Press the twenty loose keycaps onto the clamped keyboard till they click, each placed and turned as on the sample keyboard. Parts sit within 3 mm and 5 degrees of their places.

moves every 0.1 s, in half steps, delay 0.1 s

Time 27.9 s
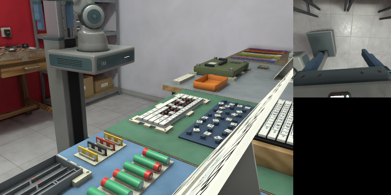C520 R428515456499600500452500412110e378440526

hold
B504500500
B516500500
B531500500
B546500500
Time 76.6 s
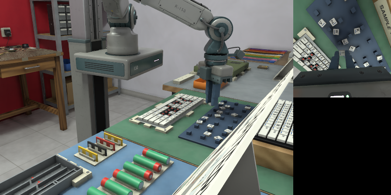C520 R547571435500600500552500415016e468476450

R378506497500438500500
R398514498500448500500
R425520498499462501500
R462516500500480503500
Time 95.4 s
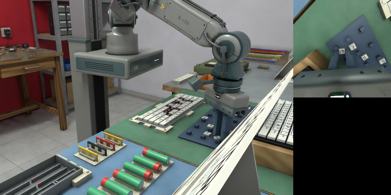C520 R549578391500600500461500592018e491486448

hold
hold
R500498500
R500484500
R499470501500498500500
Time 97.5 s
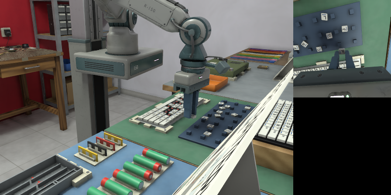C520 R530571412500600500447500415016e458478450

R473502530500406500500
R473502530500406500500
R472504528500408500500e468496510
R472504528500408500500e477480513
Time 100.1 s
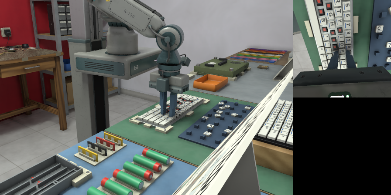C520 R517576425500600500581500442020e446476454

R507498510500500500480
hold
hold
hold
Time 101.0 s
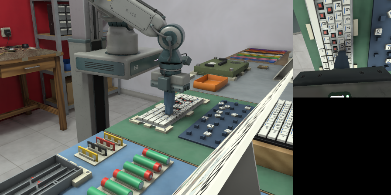C520 R518577427500600500581500442000e446476454

R500516500
R500516500500500500500
hold
hold
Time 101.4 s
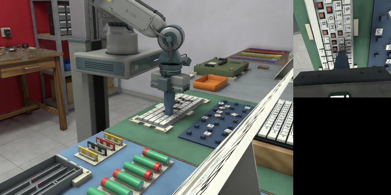C520 R518577427500600500582500442000e446476454

R500496500
R502478496500500500524
R515468481500502500500
R532470460500504500500
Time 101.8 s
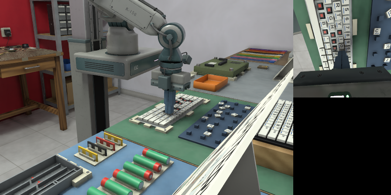C520 R519573425500600500581500442024e447475454

R554484434500506500500
R568496414500508500500
R574504406500510500500
R572508407500508500500
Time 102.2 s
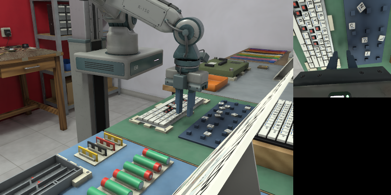C520 R532571409500600500578500437024e460481449

R559516425500506500500e588532484
R544522444499506501500e574524492
R523516468e540516496
R508506488e513506499
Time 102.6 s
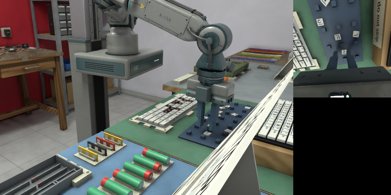C520 R542575397499600501575501434024e475488446

hold
hold
R499508501
R499514501
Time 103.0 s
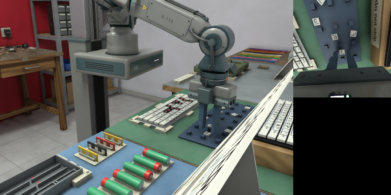C520 R542575397500600500575500434024e475488446

R500516500
R500514500
R500508500
R500502500500500500497
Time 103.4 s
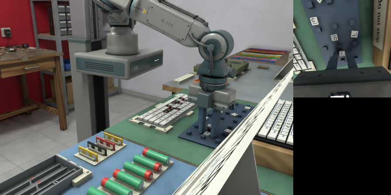C520 R542578397500600500575500434024e476489446

R500498500499500499496
R500500500500500500497
R500500500500500500500
R501500501500500500497
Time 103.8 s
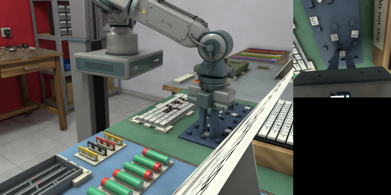C520 R542578397500600500575500434015e476489446

hold
R500498500500500500497
hold
R500498500
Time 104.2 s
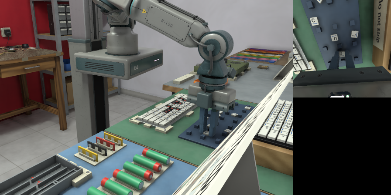C520 R542578397500600500575500434016e476489446

R500486500500500500508
R497472503500502500500
R489468521500520500500
R480472543500542500500
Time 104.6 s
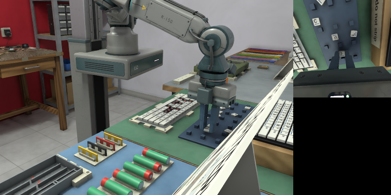C520 R541573398500600500572500430016e474486447

R468480572501570499500
R459490594503590500500
R453496605503600500500
R453498605503602500500e474414540
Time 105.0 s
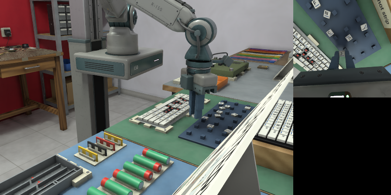C520 R533571416500600499521499402016e464471452

R453502605503602500500
R454506604503600500500
R462514586503582500500
R472518561501560501500e491480514
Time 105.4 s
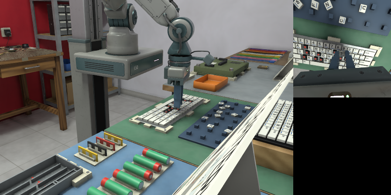C520 R524572436501600500455500411016e463455460

R486514532501534501500e487502501
R495506513
hold
hold
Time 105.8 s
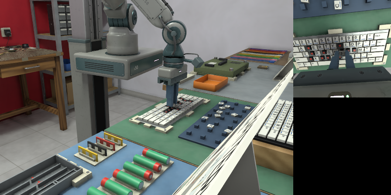C520 R522574441500600500442500419016e461455461

R500504497500500500490
R500510497
R501512499
R500512500
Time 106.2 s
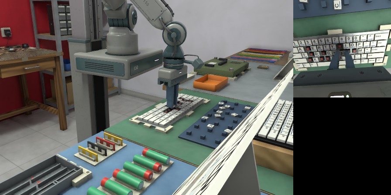C520 R522576440500600500442500419015e462457460

hold
R500502500500500500510
R500500500500500500504
hold
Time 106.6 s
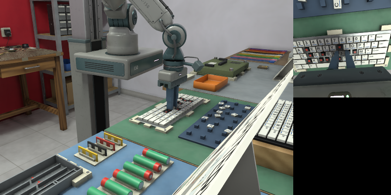C520 R522576440500600500442500419019e462457459

hold
hold
R500494500
R500490500
hold
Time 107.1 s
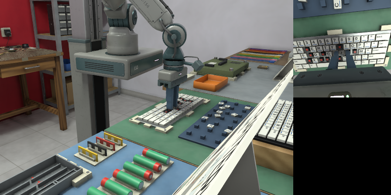C520 R522575440500600500442500419019e462456460

R501498501500500500480
hold
hold
hold
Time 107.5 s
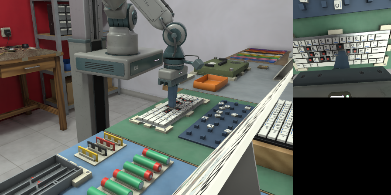C520 R522575440500600500442500419000e462456460

hold
R501506499
R500514500
R500518500
R500516500
R500516500
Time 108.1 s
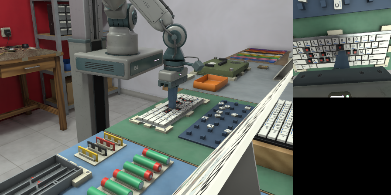C520 R522577440500600500442500418000e462457459

hold
hold
R500496500
R503480497500496500524
R516470482500482500500
